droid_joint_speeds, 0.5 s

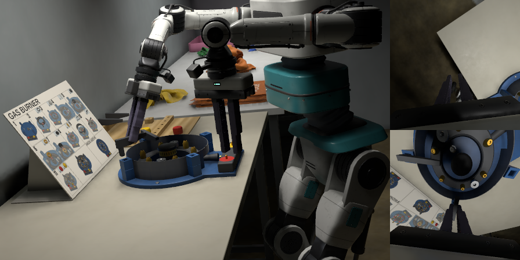R joints 100 15 -105 83 -101 63 -123, 600 -13 131, 42 12 -90, -26 96 1, 11. L joints 110 69 -103 96 -82 95 -116, 451 408 178, 0 0 -100, 61 -79 0, 21. Torso joints 345. Base. Camera 867 1586 587, -26 -92 -28, -94 31 -14

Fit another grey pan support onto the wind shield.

[-0.03, 0.02, -0.03, 0.08, -0.07, -0.03, 0.08, 1.00, 0.00, 0.00, 0.00, 0.00, 0.00, 0.00, 0.00, 0.84, 0.000, 0.000, 0.000, 0.000]
